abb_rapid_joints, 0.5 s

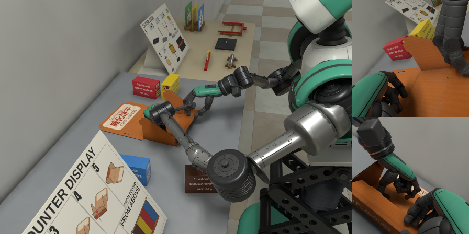R joints 23 35 -43 138 -5 -76 55, 452 -53 49, 35 18 -92, 93 6 36, 13, tips 16 36 122, 21 62 124, 4 66 124, -12 66 122, -28 65 109. L joints 68 36 -69 90 82 -40 -13, 564 -11 7, 4 -29 -96, -53 80 -26, 28, tips 16 -18 106, 16 -77 108, 6 -44 74, -10 -41 66, -21 -39 60. Torso joints 189. Base. Camera 271 911 683, 21 -81 -55, -97 -24 -1
T_ROB_R: MoveAbsJ [23.2,34.5,-42.6,138.4,-5.2,-76.0,55.2], vmax, fine, tool0;
T_ROB_R: g_MoveTo 12.6;
T_ROB_R: Set_thumb [16.5,36.3,122.4];
T_ROB_R: Set_index [20.7,62.0,124.2];
T_ROB_R: Set_middle [4.0,65.7,124.1];
T_ROB_R: Set_ring [-12.4,66.3,122.2];
T_ROB_R: Set_little [-28.0,64.7,109.4];
T_ROB_L: MoveAbsJ [68.4,35.8,-69.1,90.5,81.6,-40.0,-13.5], vmax, fine, tool0;
T_ROB_L: g_MoveTo 28.0;
T_ROB_L: Set_thumb [16.1,-17.6,106.2];
T_ROB_L: Set_index [15.9,-77.4,107.7];
T_ROB_L: Set_middle [6.1,-43.7,74.3];
T_ROB_L: Set_ring [-9.6,-40.5,65.8];
T_ROB_L: Set_little [-21.0,-39.1,59.6];
Set_torso [188.7];
Set_base [0.0,0.0,0.0];

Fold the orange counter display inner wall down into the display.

T_ROB_R: MoveAbsJ [24.7,33.9,-41.5,135.7,-2.5,-75.0,54.4], vmax, fine, tool0;
T_ROB_R: Set_thumb [15.5,37.4,122.2];
T_ROB_R: Set_index [20.7,61.3,124.0];
T_ROB_R: Set_middle [4.0,65.4,124.3];
T_ROB_R: Set_ring [-12.2,62.0,121.7];
T_ROB_R: Set_little [-28.0,64.1,109.4];
T_ROB_L: MoveAbsJ [67.2,34.8,-69.5,88.5,82.3,-39.0,-15.5], vmax, fine, tool0;
T_ROB_L: g_MoveTo 30.1;
T_ROB_L: Set_thumb [16.1,-15.3,106.9];
T_ROB_L: Set_index [15.7,-76.9,107.3];
T_ROB_L: Set_middle [6.1,-43.7,74.4];
T_ROB_L: Set_little [-21.3,-39.1,59.7];
Set_torso [187.3];
Set_base [0.0,-0.1,0.0];
